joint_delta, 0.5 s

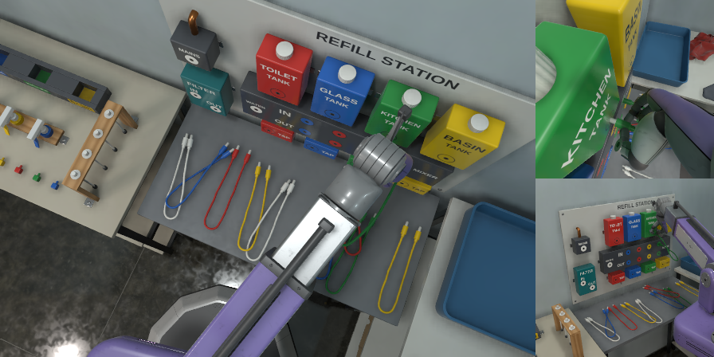R joints 27 107 106 -4 -83 91, 653 -285 1130, 54 33 -77, -18 -85 -50, 0, tips 16 36 104, 19 59 104, 7 33 70, -8 28 64, -17 31 56. Torso joints 667. Base. Camera 308 -129 2017, 25 6 -97, 23 -97 -1

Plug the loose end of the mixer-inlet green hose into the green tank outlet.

R481495512466513582500t505525479i506476479m500500500r499501499l500500501 B500500500
